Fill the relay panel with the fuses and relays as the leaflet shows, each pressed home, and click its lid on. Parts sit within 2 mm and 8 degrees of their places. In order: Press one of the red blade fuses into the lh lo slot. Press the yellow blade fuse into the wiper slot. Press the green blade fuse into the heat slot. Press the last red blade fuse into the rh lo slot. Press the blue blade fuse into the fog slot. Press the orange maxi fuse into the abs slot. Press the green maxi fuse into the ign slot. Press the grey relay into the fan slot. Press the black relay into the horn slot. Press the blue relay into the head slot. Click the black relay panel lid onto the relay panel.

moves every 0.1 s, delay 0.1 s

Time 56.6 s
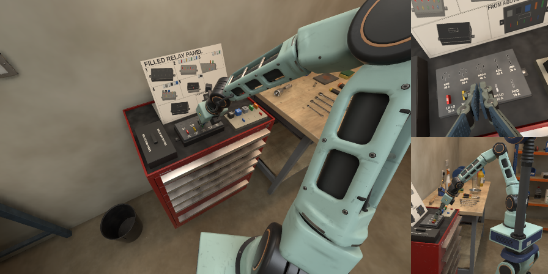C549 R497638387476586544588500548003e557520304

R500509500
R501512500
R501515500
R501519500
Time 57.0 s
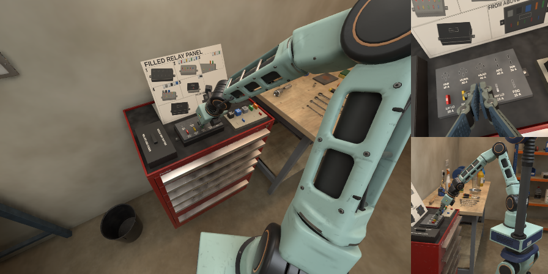C549 R497639388475585546588499548003e555520305

R501521500
hold
R501519500
hold
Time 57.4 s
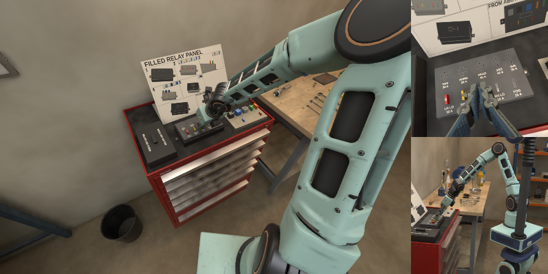C549 R497640388475585546588499548003e553520305

hold
R501509500
R501502500497500499510
R501501500498500499508
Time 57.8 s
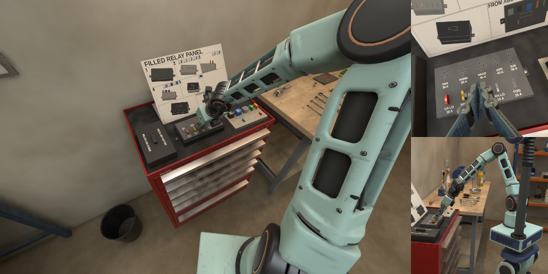C549 R498640386476586545588500548007e556520304

hold
R499499500
hold
hold
R500492500
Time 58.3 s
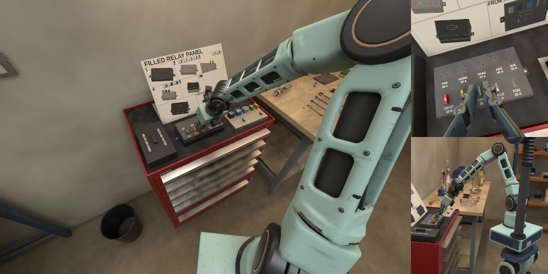C549 R497640387476586544588499548014e556521304

R502486501
R513485503
R525488507
R537492511500501500500
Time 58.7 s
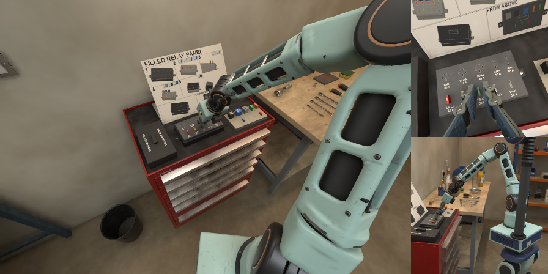C549 R503634388476586545588499548014e563521301

R545494514
R550496515
R551498515
R551499516
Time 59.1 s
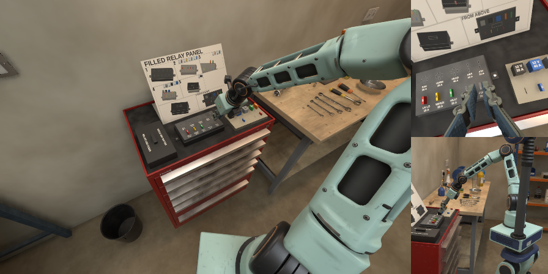C549 R521632393477586545588499547014e579527298

R550500516500501500500
R551501516
R550502516501501500500
R551502517
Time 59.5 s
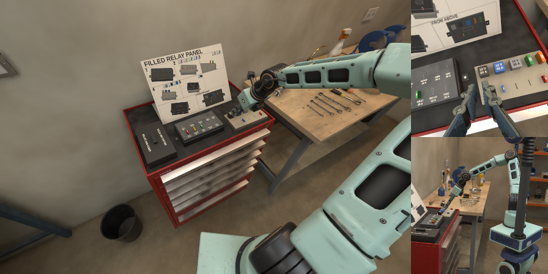C549 R543632400477586545588499547014e593536295

R550503517
R549505517500501500500
R547507518
R539508516
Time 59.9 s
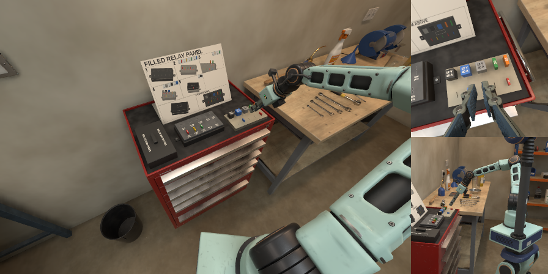C549 R564634407477586545589500546014e603548295

R530508514
R517509511501501499500
R506511508
R500507504
